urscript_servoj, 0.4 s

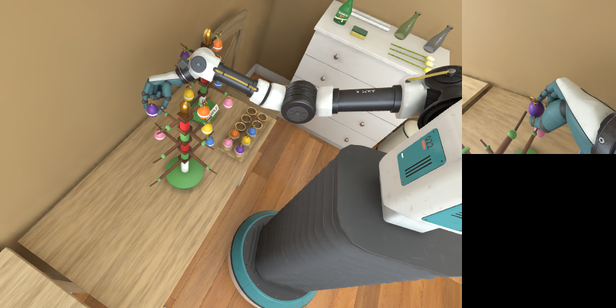R joints 56 1 45 33 -57 16, 736 -124 276, 10 66 -74, 99 -15 0, 20, tips 15 21 124, 15 69 126, 7 43 69, -10 40 61, -21 40 56. Torso joints 448. Base. Camera 451 361 904, 0 -54 -84, -96 -25 16
servoj([0.9728, 0.0212, 0.7844, 0.5731, -0.9910, 0.2713])
rq_move(202)
set_thumb([0.015, 0.021, 0.124])
set_index([0.015, 0.069, 0.126])
set_middle([0.007, 0.043, 0.069])
set_ring([-0.010, 0.040, 0.061])
set_little([-0.021, 0.040, 0.056])
set_torso([0.448])
set_base([0.000, 0.000, 0.0000])

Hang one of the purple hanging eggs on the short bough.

servoj([0.9338, 0.0181, 0.8589, 0.5565, -1.0183, 0.2986])
rq_move(241)
set_thumb([0.015, 0.027, 0.124])
set_index([0.015, 0.062, 0.125])
set_middle([0.007, 0.043, 0.070])
